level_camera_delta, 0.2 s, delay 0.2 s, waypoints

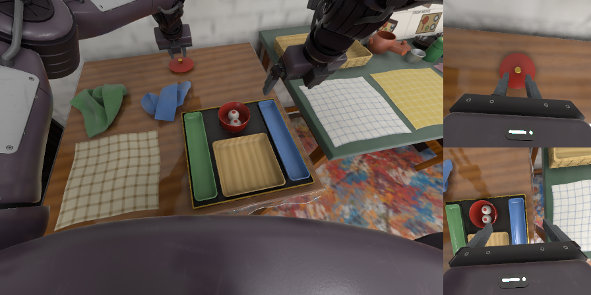R 171 308 354, -7 94 33, 98 1 20, 110. L -165 401 639, -10 88 46, 98 0 20, 35. Base. Head 0 60. Camera 1169, 0 87 50, 100 0 0

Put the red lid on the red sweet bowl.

R501500500501500500500 L500510504500500500501 E503499
